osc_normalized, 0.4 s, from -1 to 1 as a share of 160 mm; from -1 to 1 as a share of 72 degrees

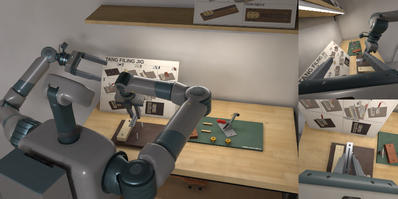R 586 134 114, 34 10 -93, 29 -96 0, 25. L 609 326 304, 42 -84 -34, -90 -42 -8, 128. Base. Camera -518 -696 1114, 69 47 -55, 53 -85 -6

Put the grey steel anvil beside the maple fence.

[-0.103, 0.148, -0.181, 0.000, 0.004, -0.003, 1.00, 0.000, 0.000, 0.000, 0.000, 0.000, 0.000, -1.00, 0.000, 0.000, 0.000]
